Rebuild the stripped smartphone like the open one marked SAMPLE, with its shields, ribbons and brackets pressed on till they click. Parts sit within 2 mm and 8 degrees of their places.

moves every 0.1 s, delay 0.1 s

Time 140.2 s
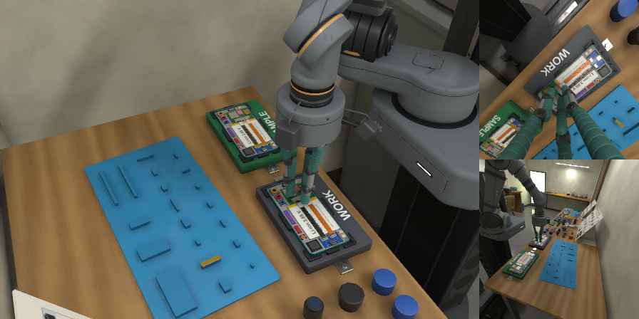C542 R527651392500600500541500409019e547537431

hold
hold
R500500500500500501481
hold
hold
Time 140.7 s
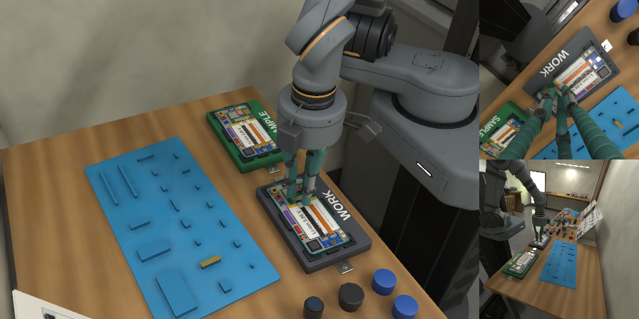C542 R527651392499600500541500409015e547537432

hold
hold
hold
R500501500
R500503500
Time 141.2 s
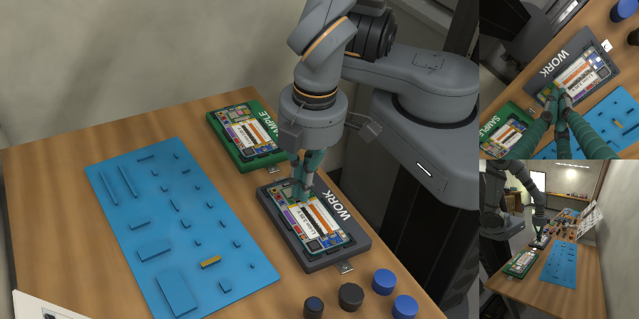C542 R527651392499600500541500409002e547537432

R500504500
R500504500
R500505500
R500506500
R500506500
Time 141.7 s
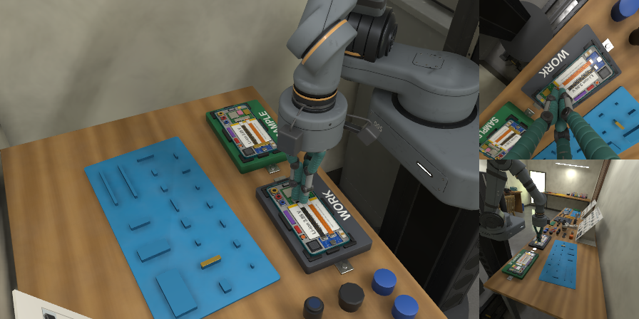C542 R527652392499600500541500409002e547538431

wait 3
R500502500
R500497500
R500493500
R499491500
R494492496
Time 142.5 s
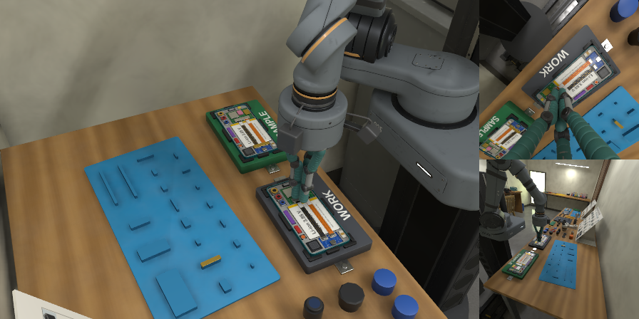C542 R527650392499600500541500409002e547537432

R488493490500499499521
R479496483500498499500
R470498477500498500500
R463500472500497501500
R458500469500497501500
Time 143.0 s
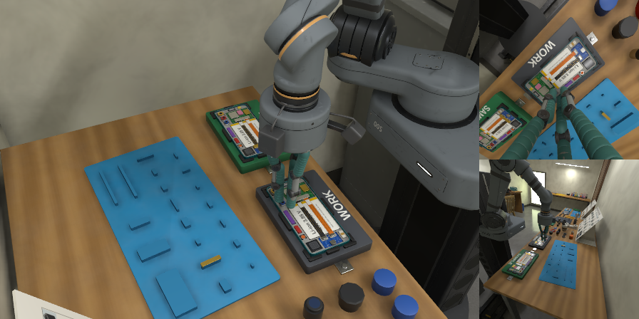C542 R516647384500600500543500410019e540540423

R455501466500497501500
R453502465500497501500
R457506469499497501500
R465510474499498501500
R476514482
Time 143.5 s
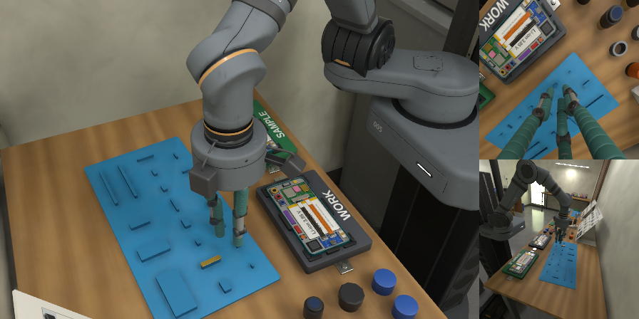C542 R493649366501600500548500412023e525550406

R487515490500499501500
R494512496
R498508499
R500504500499500501500
hold
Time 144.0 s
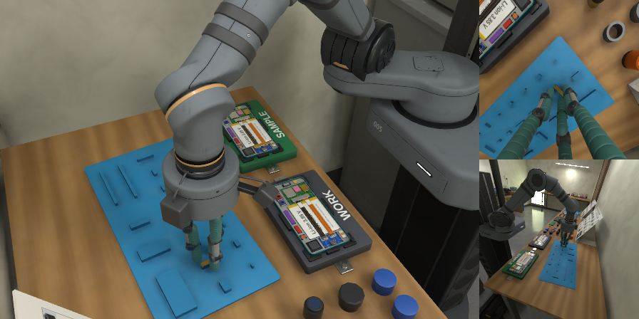C542 R488655362500600500549500413023e521553402

hold
R500500500500500500489
hold
hold
hold
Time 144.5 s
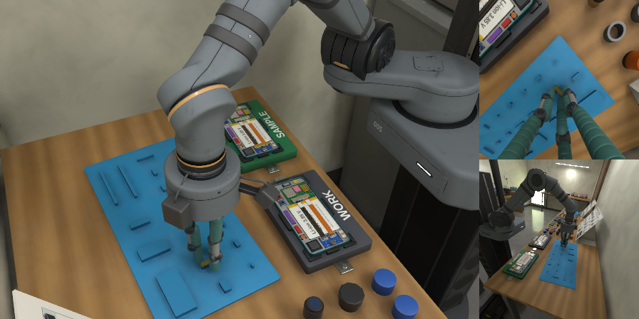C542 R488655362500600500549500413016e521553402

hold
R500500500500500500496
hold
R500496500
R501492500
R507487501
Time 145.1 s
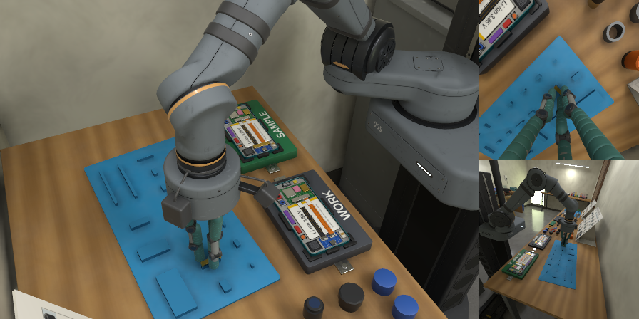C542 R488654362500600500549500413014e522552403

R515485503500501500500
R527485505
R537488507500502500500
R546493509e526488517
R551497510501502499500
